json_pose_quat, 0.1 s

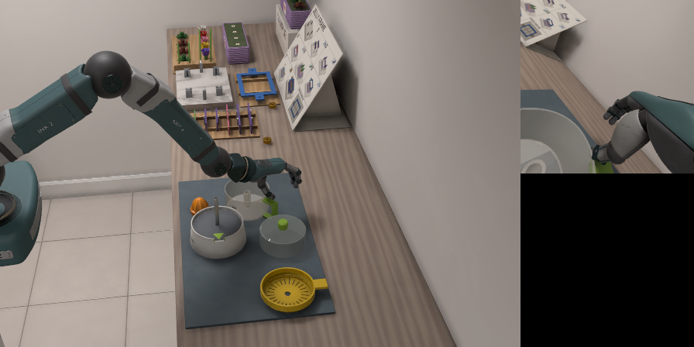R 753 151 83, 39 8 -92, 90 17 39, 52, tips 15 14 124, 21 82 125, 4 82 125. Base. Camera 425 -1232 1126, 16 80 -57, 98 -20 -1
{"arm": {"position": [0.753, 0.151, 0.083], "rotation": [0.127, 0.624, 0.755, 0.157], "gripper": 0.052, "thumb": [0.015, 0.014, 0.124], "index": [0.021, 0.082, 0.125], "middle": [0.004, 0.082, 0.125]}, "base": [0.000, 0.000, 0.000]}

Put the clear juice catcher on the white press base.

{"arm": {"position": [0.726, 0.130, 0.082], "rotation": [0.129, 0.631, 0.750, 0.151], "gripper": 0.058, "thumb": [0.014, 0.009, 0.124], "index": [0.021, 0.081, 0.125]}}
